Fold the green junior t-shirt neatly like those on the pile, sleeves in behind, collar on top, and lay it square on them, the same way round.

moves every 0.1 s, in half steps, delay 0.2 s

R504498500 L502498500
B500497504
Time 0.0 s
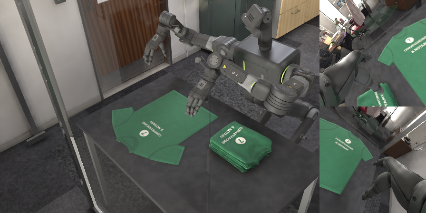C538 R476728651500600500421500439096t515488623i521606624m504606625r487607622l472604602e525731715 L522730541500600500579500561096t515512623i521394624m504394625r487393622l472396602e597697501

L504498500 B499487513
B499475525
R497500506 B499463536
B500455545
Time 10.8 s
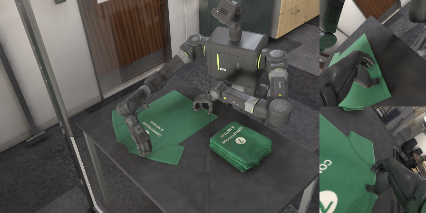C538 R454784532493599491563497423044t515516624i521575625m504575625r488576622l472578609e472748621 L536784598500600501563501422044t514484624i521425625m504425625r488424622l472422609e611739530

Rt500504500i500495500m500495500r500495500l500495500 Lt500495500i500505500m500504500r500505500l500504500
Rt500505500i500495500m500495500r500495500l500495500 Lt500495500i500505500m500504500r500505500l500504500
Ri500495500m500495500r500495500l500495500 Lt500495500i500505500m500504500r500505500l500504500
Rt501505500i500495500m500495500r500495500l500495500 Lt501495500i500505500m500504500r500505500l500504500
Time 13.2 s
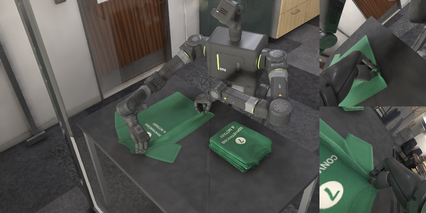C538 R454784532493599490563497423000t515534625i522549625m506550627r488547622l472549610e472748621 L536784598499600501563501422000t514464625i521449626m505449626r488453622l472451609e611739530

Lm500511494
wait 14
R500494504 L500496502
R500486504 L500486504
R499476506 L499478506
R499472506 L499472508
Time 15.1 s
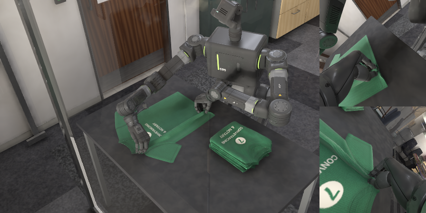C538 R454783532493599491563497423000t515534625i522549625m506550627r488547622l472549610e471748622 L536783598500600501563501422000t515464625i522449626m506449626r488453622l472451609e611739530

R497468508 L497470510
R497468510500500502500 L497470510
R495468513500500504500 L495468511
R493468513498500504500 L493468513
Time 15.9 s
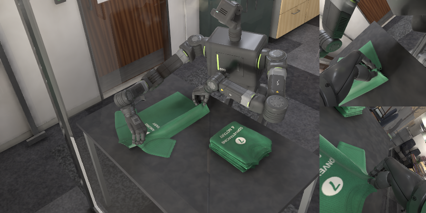C538 R451771536490599490563498423000t515534625i522549625m506550627r488547622l472549610e468744625 L533771603499600501563501422000t515464625i522449626m506449626r488453622l472451609e604732531

R490474517498500504500 L490474517
R490476517500500504500 L490478517
R490478515500500504500 L490480517
R492482515 L492484515
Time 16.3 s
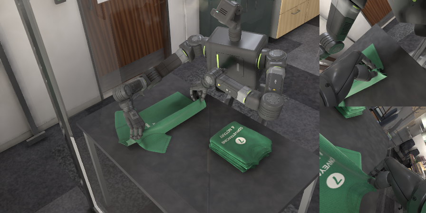C538 R449767539488599489563499423000t515534625i522549625m506550627r488547622l472549610e466743627 L531767605500600501563501422000t515464625i522449626m506449626r488453622l472451609e601730532

R497488508 L497490510
L500494504
hold
hold
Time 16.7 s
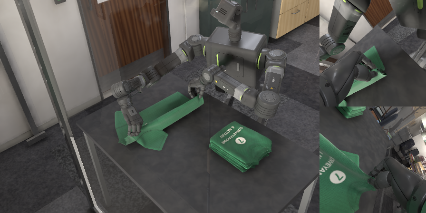C538 R447764541486599489563500423000t515534625i522549625m506550627r488547622l472549610e465742628 L529764608500600501563501422000t515464625i522449626m506449626r488453622l472451609e597728533

hold
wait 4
R499490508 L499490506
R494480515498500502500 L493482513
R488472519 L488474519e477478509
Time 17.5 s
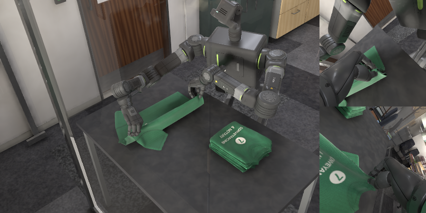C538 R447764541486599489563500423000t515534625i522549625m506550627r488547622l472549610e465742628 L529764608499600501563501422000t515464625i522449626m506449626r488453622l472451609e597728533

R486470522498500502500 L486472522
R488468521 L486468522
R486466524498500502500 L486466522
R484464524 L484464524
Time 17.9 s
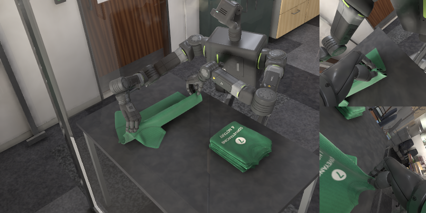C538 R444760544485598488563500422000t515534625i522549625m506550627r488547622l472549610e463741631 L526760611500600501563501422000t515464625i522449626m506449626r488453622l472451609e593724534

R483462526498500502500 L483464526
R483460528 L483462528
R483460528498500502500 L483462528
R483460526498500504500 L483460528
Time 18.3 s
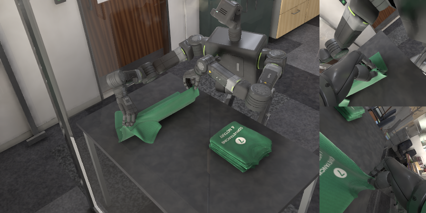C538 R441754549484598487563500422000t515534625i522549625m506550627r488547622l472549610e461738633 L522754616500600501563501422000t515464625i522449626m506449626r488453622l472451609e587720537

R483460526 L483460526
R485462526 L485464526
R487464526498500502500 L484466524e476474521
R486466524 L486468522e484460518
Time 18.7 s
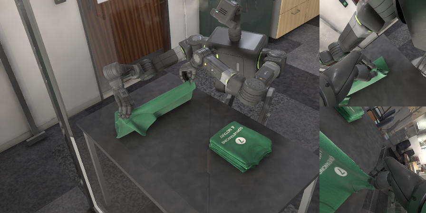C538 R436745555482597486563500422000t515534625i522548625m506550627r488547622l472549610e459734637 L518745622500600501563501422000t515464625i522449626m506449626r488453622l472451609e579714543

R486468522e491478513 L488470521e490450517
R490472519e493478509 L490472519e492452517
R492474517498500502500 L492476517e492464517
R497486510 L495484511e497480508
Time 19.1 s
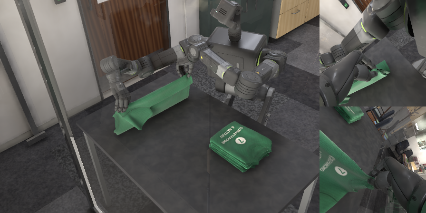C538 R433740559482597485563500422000t515534625i522548625m506550627r488547622l472549610e457732639 L515740626500600501563501422000t515464625i522449626m506449626r488453622l472451609e577707545

hold
R502498500
hold
hold
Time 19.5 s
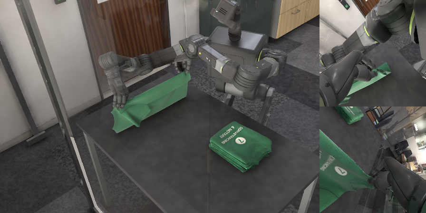C538 R432737561481597485563500422000t515534625i522548625m506550627r488547622l472549610e457730640 L513737628499600501563501422000t515464625i522449626m506448626r488453622l472451609e576702548

L504498502
hold
hold
hold
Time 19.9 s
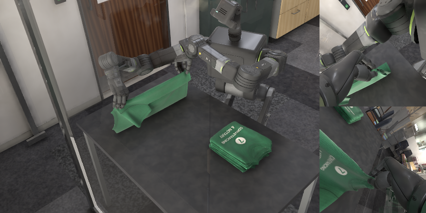C538 R432737561481597485563500422000t515534625i522548625m506550627r488547622l472549610e457730640 L513737628499600501563501422000t515464625i522449626m506448626r488453622l472451609e576702548

hold
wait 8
R506506497502500502500 L506506497
R507514493 L508516495502500502500e511500491
R511520491504500504500 L509522491
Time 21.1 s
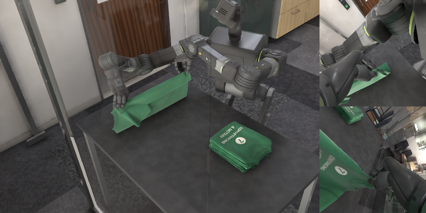C538 R431737561481597485563500422000t515534625i522548625m506550627r488547622l472549610e457730640 L513737628499600501563501422000t515464625i522449626m506448626r488453622l472451609e576702547

R511520491 L511520489502500504500
R513520489504502504500 L513522491502500504500
R513522489504502504500 L513522489
R514520484504502504500 L515520486504500502500
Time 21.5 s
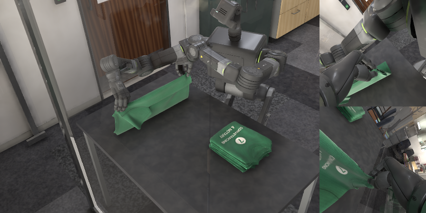C538 R433742559479597487563503422000t515534625i522548625m506550627r488547622l472549610e457732639 L515741626498600503563504422000t515464625i522449626m506448626r488453622l472451609e579704544

R516518484504502504500 L516518482504500504500
R518516480505502506500 L518518480507500505500
R522516478505500506500 L522518478507500505500
R523516473505500506500 L523516473506500503500
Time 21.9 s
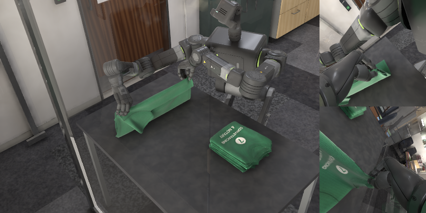C538 R435746556477597491561507421000t515534625i522548625m506550627r488547622l472549610e458734637 L517746623496600506563507423000t515464625i522449626m506448626r488453622l472451609e584709540

R525514473507502505500 L525514471506500503500
R525514471507502505500 L525516471507500505500
R525514471507502505500 L525518471505500506500
R525518471507502505500 L525520473507500505500
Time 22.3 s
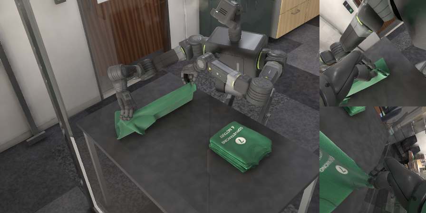C538 R439750551473596495560513421000t515534625i522548625m506550627r488547622l472549610e461734633 L521749618493599510563513423000t515463625i522449626m506448626r488453622l472451609e591715535

R523520473505502506500 L523520473507500505500
R523524475505502506500 L523524473507500505500e546530483
R521526476505502506500 L521528476506500503500
R522528478506502503500 L522530478506500503500
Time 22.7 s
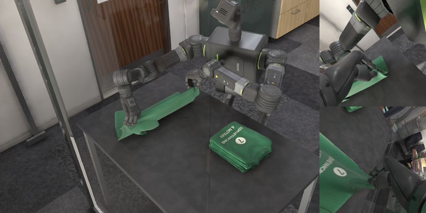C538 R443753546470595499559518421000t515534625i522548625m506550627r488547622l472549610e463735629 L525753613489598514562518424000t515463625i522449626m506448626r488453622l472451609e598720532

R522530478506502503500 L522530478507500505500
R522530478507502505500 L522530478505500506500
R521530476507502505500 L522530478505500506500
R521528476507502505500 L519530476507500505500
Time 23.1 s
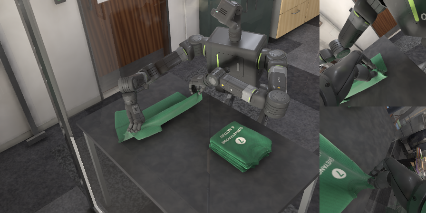C538 R447760540467594504557523421000t515534625i522548625m506550627r488547622l472549610e466736624 L529760607486597519561524425000t515463625i522449626m506448626r488453622l472451609e609729529

R522528478507502507500 L521530476509500505500
R522526478507502507500 L521530476509500505500
R520526478507502505500 L522528478507500505500
R519524476505502506500 L522526478507500505500
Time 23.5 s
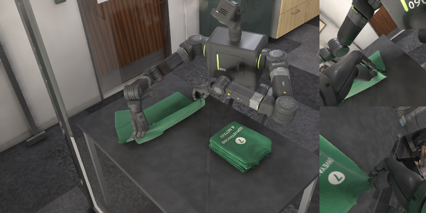C538 R451766536464593509555529422000t515534625i522548625m506550627r488547622l472549610e469737620 L532766603483596523561529426000t515463625i522449626m506448626r488453622l472451609e617735529

R521522476505502506500 L520524478505500506500
R521520476 L519522476504500504500
R521518476502500502500 L519520476
R520518478502500502500 L521518476502500502500
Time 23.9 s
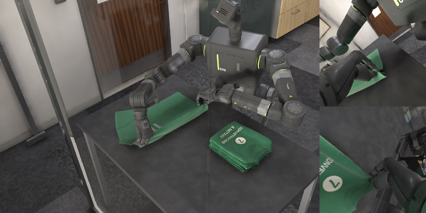C538 R455772531461591514553534422000t515534625i522548625m506550627r488547622l472549610e475737613 L537772598479594528559535427000t515463625i522449626m506448626r488453622l472451609e628743530

R520516478502500502500 L522516478502500502500
R520516478 L520516478e533506504
R520514480500500502500 L518514478
R518512482 L516514480500500500500
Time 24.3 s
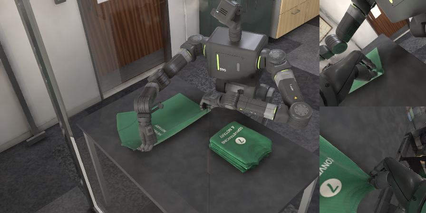C538 R458776526460590515552536423000t515534625i522548625m506550627r488547622l472549610e478737610 L540776593478593529559537428000t515463625i522449626m506448626r488453622l472451609e634745531

R518510482 L516512482
R516510482 L516512482
R516510482500500500500 L516510482
R514508484 L514510484
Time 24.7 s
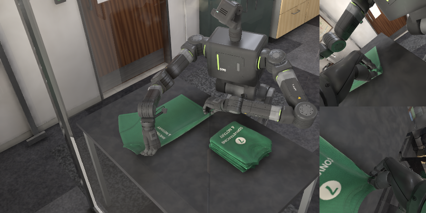C538 R462779522459590515552537423000t515534625i522548625m506550627r488547622l472549610e483736606 L543779589478593530559537428000t515463625i522449626m506448626r488453622l472451609e639746532

R513508487 L513508487
R507504493 L507504493
L504500498
hold
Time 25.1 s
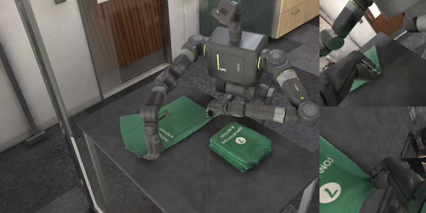C538 R465781518459590516552537423000t515534625i522548625m506550627r488547622l472549610e488734602 L546781585478593530559537428000t515463625i522449626m506448626r488453622l472451609e644747533

hold
hold
hold
hold
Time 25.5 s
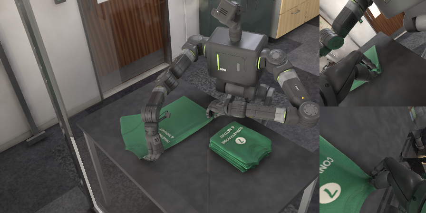C538 R465781518459590515552537423000t515534625i522548625m506550627r488547622l472549610e488734602 L547781585478593530559537428000t515463625i522449626m506448626r488453622l472451609e644747533

L498498504
R500498504
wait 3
R500496504t504533485i497484492m498489493r500501500l500502500 Lt504466484i497519491m499509495r500499500l500499501
Rt502517493i499502500m498502498r499511501l498510501 L500496502t502484493i499504497m498497498r499489501l497491502
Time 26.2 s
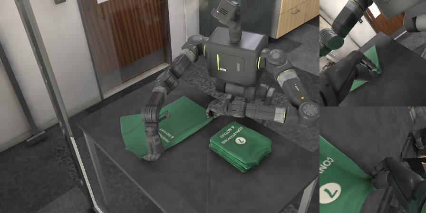C538 R465781518459590515552537423000t515534625i522548625m506550627r488547622l472549610e488734602 L547781585478593530559537428000t515463625i522449626m506448626r488453622l472451609e644747533

Rt501493499i500519501m499522501r499523502l498523501 Lt500511499i499482501m498479501r499477502l499475502
Rt500478500i500527500m501525500r499531501l501527500 Lt500523500i499472501m500476500r499469501l501473500
Rt500473501i499525499m501519499r501520499l501518499 Lt501528500i499477499m500482499r501480499
Rt500485500m501512498r501509498l501510499 Lt500516500i500487498m500490498r501491498
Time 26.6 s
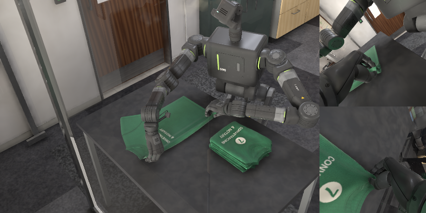C538 R465781518459590515552537423012t515534623i522560626m503563627r486564624l470565611e488734602 L547781585478593530559537428013t515465624i521439626m504435627r486436624l470433611e644747533

Rt500496500i499505499m501506499r501503498l501505499 Lt500505500i500496499r501498498l501495499
Li500499500m500498500
Rr500501500 Lt500499500r500499500
R502496502l500501500
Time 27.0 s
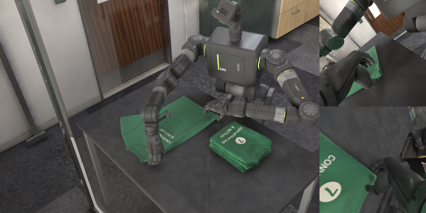C538 R465781518459590515552537423050t515514624i521579625m504579625r488580622l472581609e488734602 L547781585478593530559537428051t515487624i521420625m504420625r488421622l472419610e644747533

R504490500i501502501 L502492500
R506482497498500498500i501501501 L504482496498500498500
R506474497496500496500 L506474495496500496500
R504470500494498497500i500499500 L504470498494500497500
R500464502493498495500 L500466502491500495500
